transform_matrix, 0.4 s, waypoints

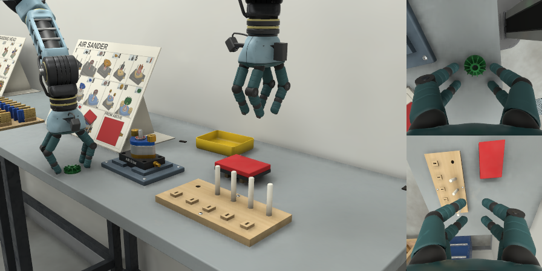R 445 -339 1068, -1 0 -100, 100 -6 -1, 26, tips 18 -21 131, 19 21 131, -19 21 131, -19 -21 131. L 257 77 894, 0 -1 -100, -97 23 0, 52, tips 19 34 131, 19 -34 131, -19 -34 131, -19 34 131. Base. Camera -198 -835 1258, 67 68 -29, 71 -70 -1
right matrix: 0.062 0.998 -0.009 0.445 0.998 -0.062 -0.001 -0.339 -0.002 -0.009 -1.000 1.068; gripper: 0.026; thumb: 0.018 -0.021 0.131; index: 0.019 0.021 0.131; middle: -0.019 0.021 0.131; ring: -0.019 -0.021 0.131
left matrix: -0.229 -0.974 0.003 0.257 -0.974 0.229 -0.005 0.077 0.004 -0.004 -1.000 0.894; gripper: 0.052; thumb: 0.019 0.034 0.131; index: 0.019 -0.034 0.131; middle: -0.019 -0.034 0.131; ring: -0.019 0.034 0.131
base: 0.000 0.000 0.000

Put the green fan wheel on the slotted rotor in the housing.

right matrix: 0.062 0.998 -0.008 0.445 0.998 -0.063 -0.003 -0.339 -0.003 -0.008 -1.000 1.068; ring: -0.019 -0.020 0.131
left matrix: -0.237 -0.971 0.004 0.257 -0.971 0.237 0.005 0.077 -0.006 -0.003 -1.000 0.895; gripper: 0.028; thumb: 0.019 0.021 0.131; index: 0.019 -0.021 0.131; middle: -0.019 -0.021 0.131; ring: -0.019 0.021 0.131
